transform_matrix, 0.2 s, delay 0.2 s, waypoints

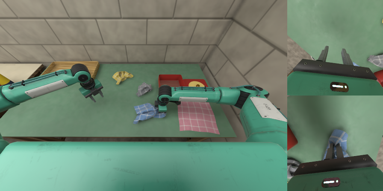R 441 -114 34, 1 0 -100, -100 0 -1, 9. L 479 300 140, -1 0 -100, 71 -70 0, 45. Base. Head 0 54. Camera 128 1 660, 58 0 -81, 0 -100 0
right matrix: -0.002 -1.000 0.009 0.441 -1.000 0.002 0.002 -0.114 -0.002 -0.009 -1.000 0.034; gripper: 0.009
left matrix: 0.704 0.710 -0.007 0.479 0.710 -0.704 -0.002 0.300 -0.006 -0.003 -1.000 0.140; gripper: 0.045
base: 0.000 0.000 0.000
head: 0.002 0.949

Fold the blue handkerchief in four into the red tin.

right matrix: -0.011 -1.000 0.006 0.441 -1.000 0.011 0.003 -0.114 -0.003 -0.006 -1.000 0.038; gripper: 0.022
left matrix: 0.716 0.698 -0.008 0.479 0.698 -0.716 -0.003 0.296 -0.008 -0.003 -1.000 0.138
base: 0.000 -0.001 0.000
